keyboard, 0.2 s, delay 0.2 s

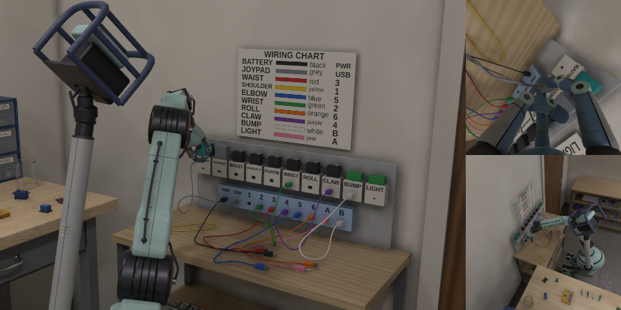R -111 435 1861, 22 85 48, 39 -53 75, 20, tips 0 28 101, 14 3 143, -12 3 142. Base. Camera 652, 0 22 98, 100 -1 0

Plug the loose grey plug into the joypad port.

> d7 f18 w8 e1 x15
